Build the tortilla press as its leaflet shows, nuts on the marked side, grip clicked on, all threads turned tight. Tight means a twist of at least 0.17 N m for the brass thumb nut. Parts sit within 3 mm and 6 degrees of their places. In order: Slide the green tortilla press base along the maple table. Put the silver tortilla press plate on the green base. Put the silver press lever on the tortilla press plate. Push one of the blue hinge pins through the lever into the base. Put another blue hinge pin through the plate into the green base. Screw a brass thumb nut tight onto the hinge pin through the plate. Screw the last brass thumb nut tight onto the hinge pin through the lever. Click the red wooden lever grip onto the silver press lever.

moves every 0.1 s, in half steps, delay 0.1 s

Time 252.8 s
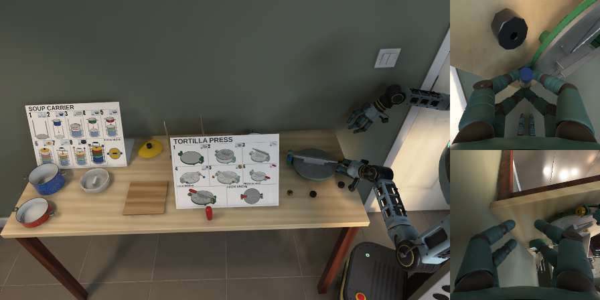C546 R644745525440580504478488403028t519478631i519522631m481522631r481478631e751706505 L625762476474564573418445519015t519517630i519486630m481495631r481504631e643732359

R456512442435594514500
R453524422433594515500
R456536402434592517500
R460546387433592519500
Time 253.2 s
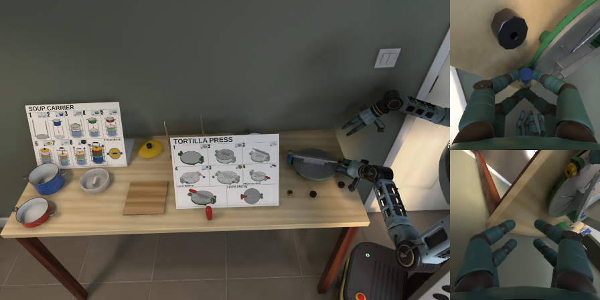C546 R638747519438578508437456436028t519478631i519522631m481522631r481478631e744719494 L625762476474564573418445519015t519517630i519486630m481495631r481504631e643732359

R468552378436586518500
R476556378440580517500e472530319
R485548396452564514500
R492536421463546510500
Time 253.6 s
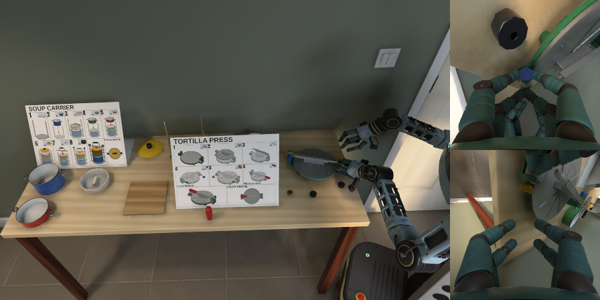C546 R632755501435575511424436490028t519478631i519522631m481522631r481478631e739729469 L625762476474563573418445519015t519517630i519486630m481495631r481504631e643732360

R497524451477528507500
R499514473488516503500
hold
hold
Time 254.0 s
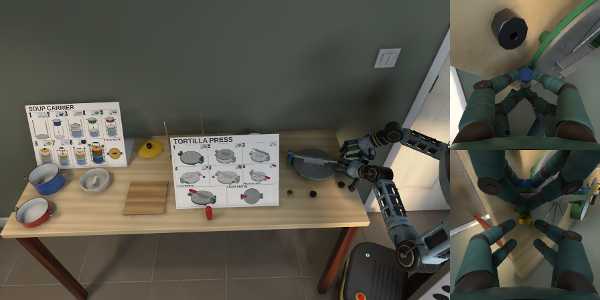C546 R631760491434574513428433516028t519478631i519522631m481522631r481478631e737728454 L625762476474563573418445519015t519517630i519486630m481495631r481504631e643732360

hold
hold
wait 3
R508510500498500501500t500502500i500499500m500499500r500501500
R511520503t500506498i500490497m500491498r500509498
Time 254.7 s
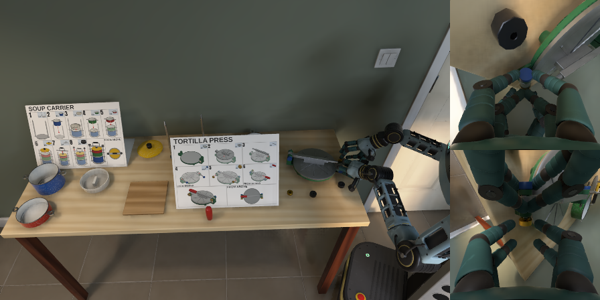C546 R631760491434574513428433518028t519478631i519522631m481522631r481478631e737728453 L625762476474563573418445519015t519517630i519486630m481495631r481504631e643732360

R503526503t500503500i500497500m500496500r500504500
R489524505t500507498i500489497m500490497r500511497 Lt499475488i501539472
R478524504t500513495i500480492m500481492r500519492 Li501539472
R472526504t500510497i500484495m500486495r500514495 Li501539472
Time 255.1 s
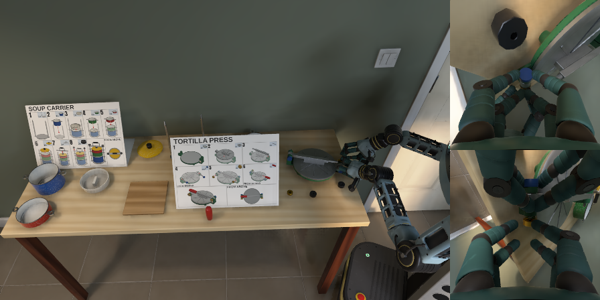C546 R631763491433574513429432518017t519484630i519517629m481515629r481485630e738728453 L625762476474563573418445519015t519517630i519486630m481495631r481504631e643732360

R467520507t500495502i500503503m500506503r500493503 Li501539472
R467510509i500506504m500512505 Li501539472
R475496507t500489504i500504504 Li501538472
R488482503t500493503 L500498500i501538472
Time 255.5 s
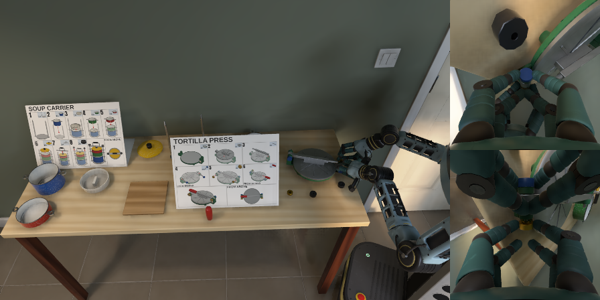C546 R627764492434574512429433519023t519482631i519520631m481515630r481485630e734729455 L625762476474563573419445519015t518517630i519486630m481495631r481504631e643732360

R509466495i500499500 Li501538472
R521466492t500501500r500499500 Li501539472
R531488491t500504499i500498499 Li501538472
R537512492t500506499 Li501538472
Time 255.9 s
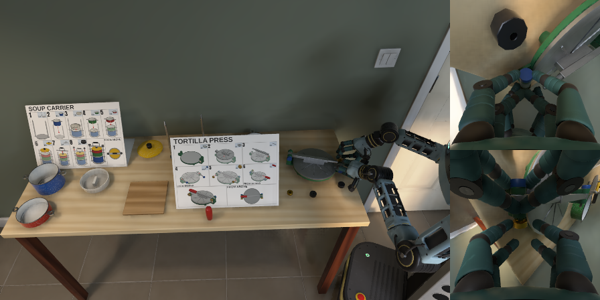C546 R628760492434574513428433518028t519475633i519519632m481518631r481482631e733730455 L625762476474563573418445519015t518517630i519486630m481495631r481504631e643732360

R526528495t500505499 Li501538472
R505528496t500503499 Li501538472
R485526500 Li501538472
R476526503 Li501538472
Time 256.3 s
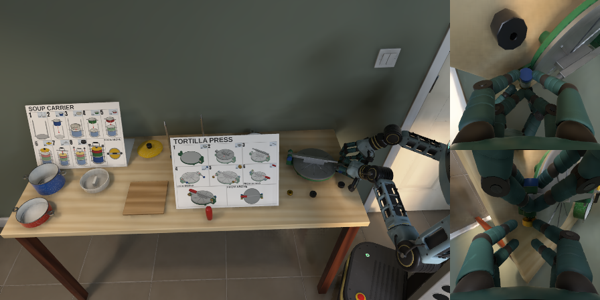C546 R631763491434574513429433518023t519481631i519520631m481518631r481482631e737728454 L625762476474563573418445519015t518517630i519486630m481495631r481504631e643732360

R469514507 Li501538472
R469496509i500493499 Li501538473
R485478504i500492498 Li501538472
R502468499i500496499 Li501538472
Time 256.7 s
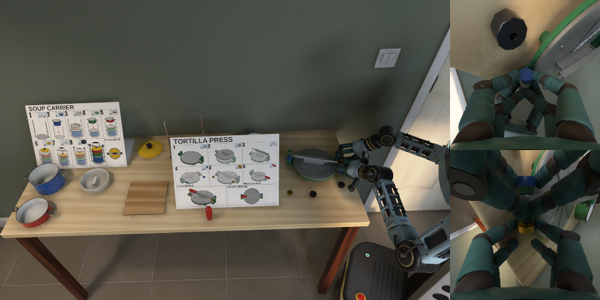C546 R626765493434574513428433518022t519481631i519520632m481518631r481482631e733730455 L625762476474563573418445519015t518517630i519486630m481495631r481504631e643732360

R513464494i500499500e506496490 Li501538472
R519468493i500501500e511494488 Li501538472
R528488490t500506498e525488487
R537512490t500507498e536484488
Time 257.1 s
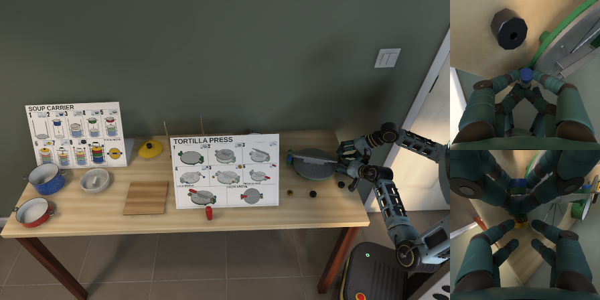C546 R628760492434574513428433518025t519477632i519518631m481518631r481482631e733730455 L625762476474563573418445519015t518517630i519486630m481495631r481504631e643732359

R526526495t500505499e525488493 L501498498500500500500
R506528498t500501500
R486526502t500499501
R476526503
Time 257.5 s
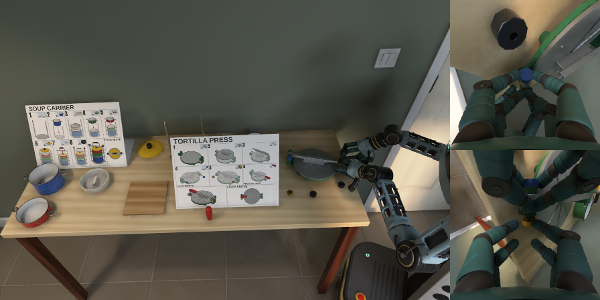C546 R631763491434574513428433518021t519483631i519521631m481518631r481482631e737728453 L625762476474563573418445519015t518517630i519486630m481495631r481504631e643732360

R469514507i500496500
R469496509t500499500i500493499
R485478504i500492499
R501466498i500496499
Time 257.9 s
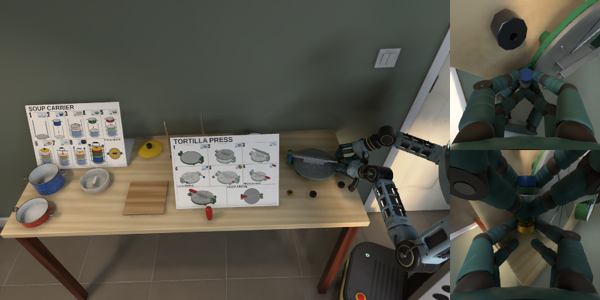C546 R626765493434574513428433519022t519481631i519520631m481518631r481482631e733730455 L625762476475563573418446519015t518517630i519486630m481495631r481504631e643732359

R513464494i500499500
R519468493i500501500
R529488492t500506498
R537512492t500507498
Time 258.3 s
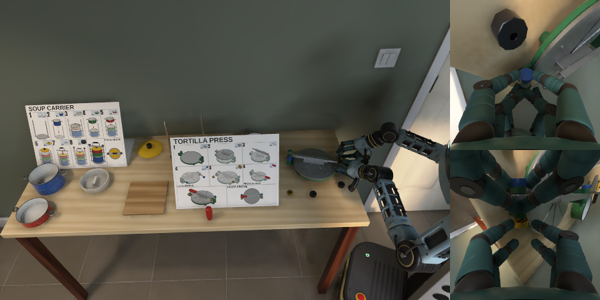C546 R628760492434574513428433518025t519477632i519518631m481518631r481482631e733730455 L625762476474563573418446519015t518517630i519486630m481495631r481504631e643732359

R525526493
R505528496t500501500
R485526500t500499501
R476526503
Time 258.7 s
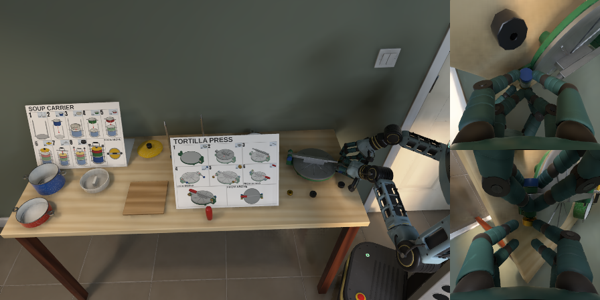C546 R631763491434574513428433518022t519483631i519521631m481518631r481482631e737728454 L625762476474563573418445519015t518517630i519486630m481495631r481504631e643732359

R469514507
R469496509i500493499
R485478504i500492499
R502466499i500495499
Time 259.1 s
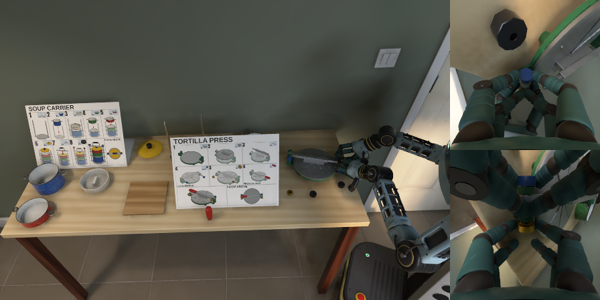C546 R626765493434574513428433519022t519481631i519520631m481518631r481482631e733730455 L625762476475563573418446519015t518517630i519486630m481495631r481504631e643732359

R513464494i500499500
R519468493t500503499i500501500
R528488490t500506498
R537512490t500507497
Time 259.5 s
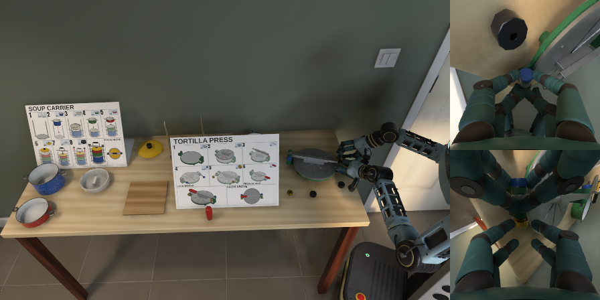C546 R628760492434574513428433518024t519477632i519518631m481518631r481482631e733730455 L625762476474563573418446519015t518517630i519486630m481495631r481504631e643732359

R525526493t500505498
R504528499t500501500e503498495
R486526502t500499501e483508499
R476526503t500498501e472512504
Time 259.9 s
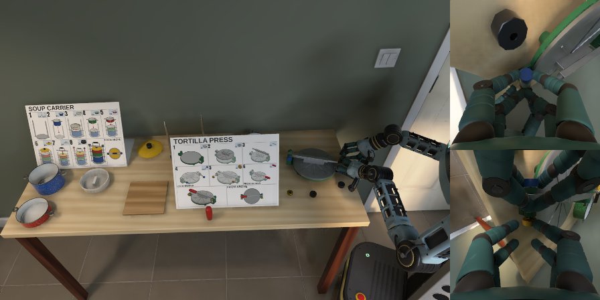C546 R631763491434574513429433518021t519483630i519520631m481518631r481482631e737728454 L625762476474563573418445519015t518517630i519486630m481495631r481504631e643732359

R469514507e467514507
R469496509i500493499e465514510 L502498499
R485478504i500492499e479508506
R502466499i500496499e496500501
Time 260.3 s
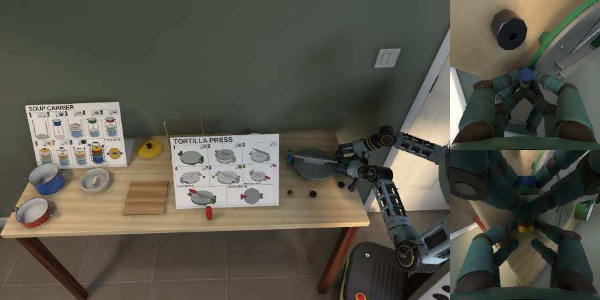C546 R626765493434574513428433519022t519481631i519520631m481518631r481482631e733730455 L625762476474563573418446519015t518517630i519486630m481495631r481504631e643732359

R513464494i500499500e507496496
R517464493i500501500e511494495
Rt500506498e507496496
R507484496t500507498
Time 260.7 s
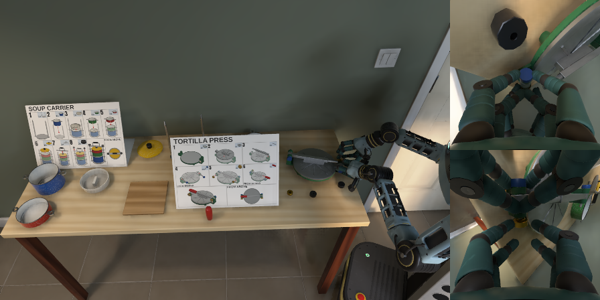C546 R628760492434574513428433518025t519477632i519518631m481518631r481482631e733730454 L625762476474563573418446519015t518517630i519486630m481495631r481504631e643732360

R503494497t500506498
Rt500502500
hold
hold
R517514495t500499500
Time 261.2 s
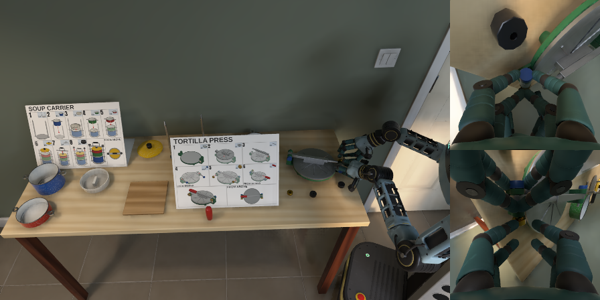C546 R628759492434574513428433518019t519483631i519518631m481518631r481482631e734729454 L625762476474563573418445519015t518517630i519486630m481495631r481504631e643732360

R531528491
R523532493
R504528499
R485526504t500499500
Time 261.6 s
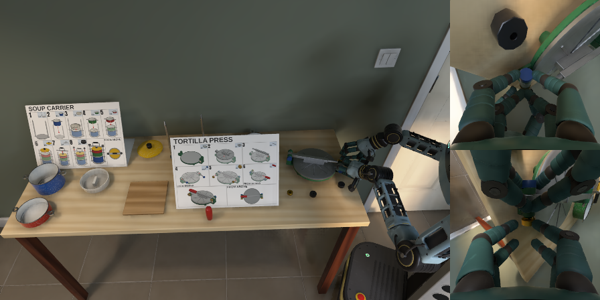C546 R631762491434574513428433518020t519482631i519518631m481518631r481482631e737728453 L625762476474563573418445519015t518517630i519486630m481495631r481504631e643732360

R476524505
R471514506
R471494506i500494499
R484478502i500493499
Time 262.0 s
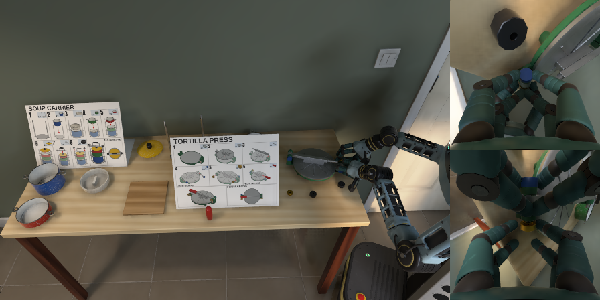C546 R627765492434574513428433519025t519481631i519523632m481518631r481482631e734729454 L625762476475563573418446519015t518517630i519486630m481495631r481504631e643732360

R502468499
R513464496t500501500i500499500
R519468495t500504500
R529488492t500506499i500501500
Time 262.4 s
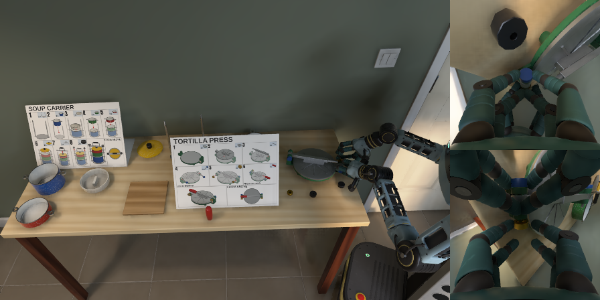C546 R627761492434574513428433518025t519476632i519517631m481518631r481482631e733730455 L625762476474563573418446519015t518517630i519486630m481495631r481504631e643732360

R535514490t500507499
R523528493
R503528497t500501500
R486526502t500499500
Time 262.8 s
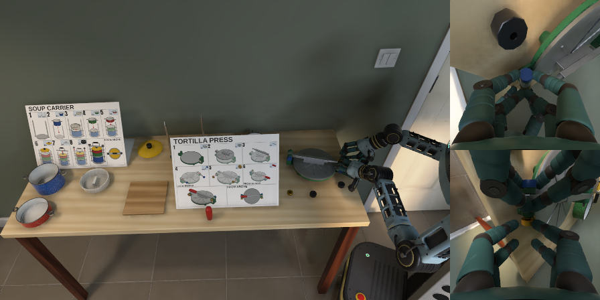C546 R631762491434574513428433518019t519483631i519518631m481518631r481482631e737728454 L625762476474563573418445519015t518517630i519486630m481495631r481504631e643732360

R476524505t500498500
R471514506
R471494506i500494500
R484478502i500493499
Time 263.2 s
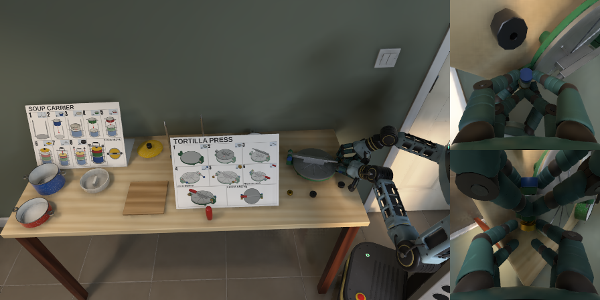C546 R627765492434574513428433519025t519482631i519523631m481518631r481482631e735729455 L625762476475563573418446519015t518517630i519486630m481495631r481504631e643732360

R502468499
R513464496i500499500e504498493
R519468495t500504499i500501500e512496490
R529488492t500506499e525490487
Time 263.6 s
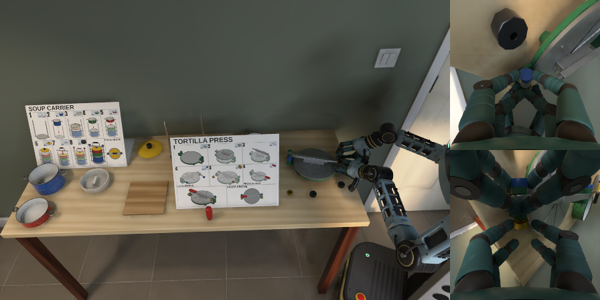C546 R627761492434574513428433518025t519476632i519517631m481518631r481482631e733730455 L625762476474563573418446519015t518517630i519486630m481495631r481504631e643732360

R537512490t500507498e536484488
R523528493t500504499e525488493
R503528497t500501500e504498499
R484526502t500499501e485506504
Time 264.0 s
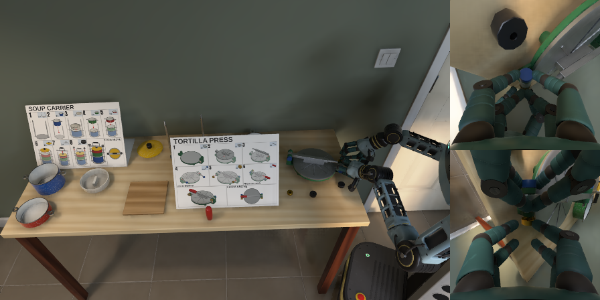C546 R631762491434574513428433518020t519483630i519519631m481518631r481482631e737728453 L625762476474563573418445519015t518517630i519486630m481495631r481504631e643732360

R476524505e475510507
R471514506t500499500i500497500e469514509
R471494506i500494499e467514509
R484478502i500493499e481508505
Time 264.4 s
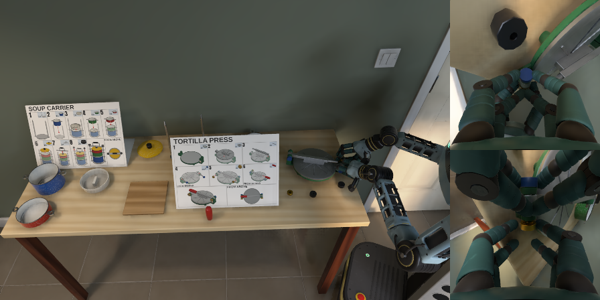C546 R627765492434574513428433518025t519482631i519522632m481518631r481482631e734729454 L625762476475563573418446519015t518517630i519486630m481495631r481504631e643732360

R502468499e496502501
R513464496i500499500e508496498
R519468495i500501500e513494494
R529488492t500506498e526488490
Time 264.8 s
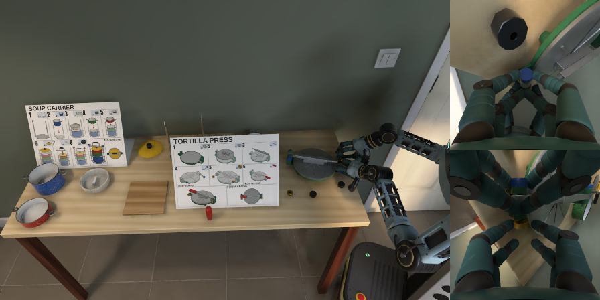C546 R627761492434574513428433518025t519477632i519517631m481518631r481482631e733730454 L625762476474563573418446519015t518517630i519486630m481495631r481504631e643732360

R537512490t500507498e536484488
R525528493e525488493
R503528497t500500501e504498501
R484526502t500499501e485506506
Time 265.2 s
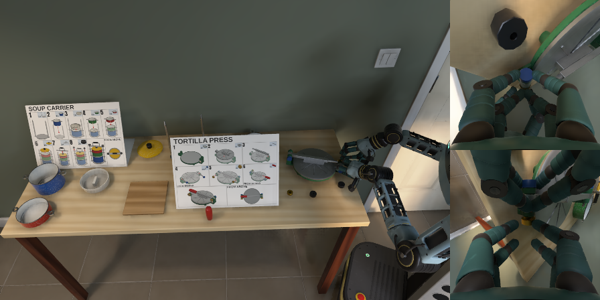C546 R631762491434574513428433518019t519483630i519519631m481518631r481482631e737728453 L625762476474563573418445519015t518517630i519486630m481495631r481504631e643732360

R474524505e476512509
R471514506t500499500i500497500e469514509
R471494506i500494500e467514509
R486478502i500493499e480508504
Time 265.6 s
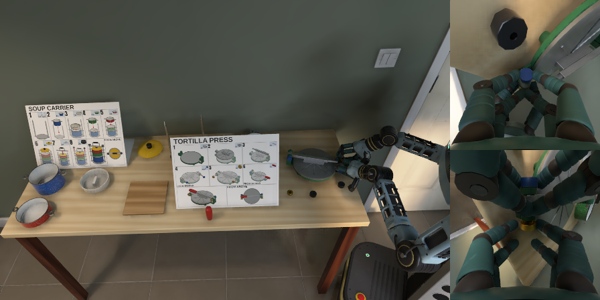C546 R627765492434574513428433519025t519482631i519522632m481518631r481482631e734729454 L625762476475563573418446519015t518517630i519486630m481495631r481504631e643732360

R501468498e496502499
R513464496i500499500e507496496
R519468495t500504499i500501500e513494496
R529488492t500506498e527488492
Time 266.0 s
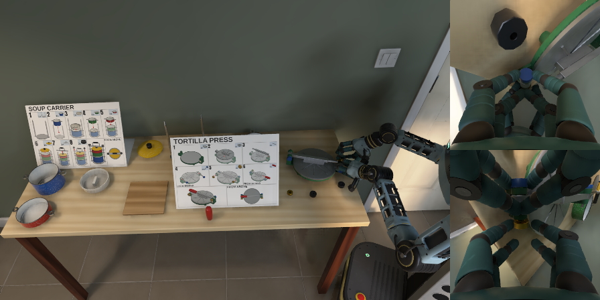C546 R627761492434574513428433518025t519476632i519517631m481518631r481482631e733730454 L625762476474563573418446519015t518517630i519486630m481495631r481504631e643732360

R537514490t500507498e537484490
R523528493t500504499e525488493
R504528499t500500501e504498499
R484526502t500499501e485506504
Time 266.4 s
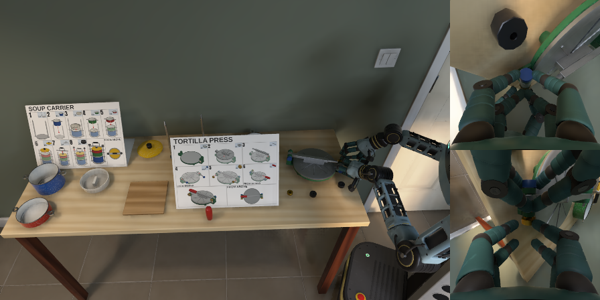C546 R631762491434574513428433518020t519483630i519519631m481518631r481482631e737728453 L625762476474563573418445519015t518517630i519486630m481495631r481504631e643732360

R476524505e475512507
R471514506t500499500e469514509
R471494506i500494499e467514509
R484478502i500493499e479508506
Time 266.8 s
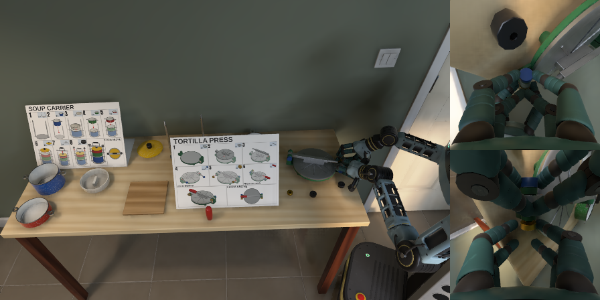C546 R627765492434574513428433518025t519482631i519523632m481518631r481482631e734729454 L625762476475563573418446519015t518517630i519486630m481495631r481504631e643732360

R501468498e496502501
R513464496i500499500e507496496
R517466495t500504499e511496495
R513472496t500506498i500501500e508496498
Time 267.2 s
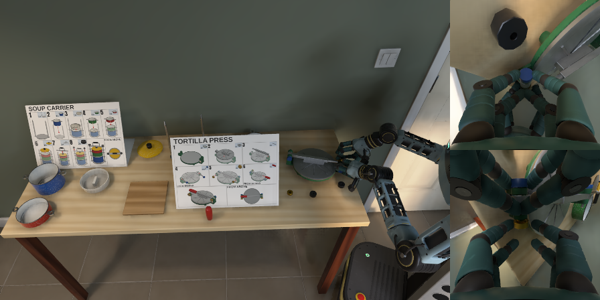C546 R627761492434574513428433518025t519476632i519517631m481518631r481482631e733730454 L625762476474563573418446519015t518517630i519486630m481495631r481504631e643732360

Rt500507498e504498499
Rt500506498
Rt500501500
Rt500499501
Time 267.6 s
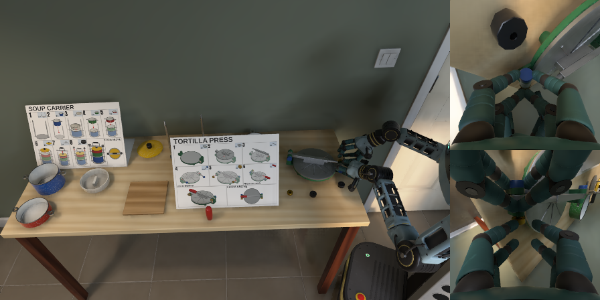C546 R628759492434574513428433518019t519484630i519518631m481518631r481482631e734729454 L625762476474563573418446519015t518517630i519486630m481495631r481504631e643732360

Rt500498501
R503502497
R517514493500498500500
R528528490
R523532493
R503528497
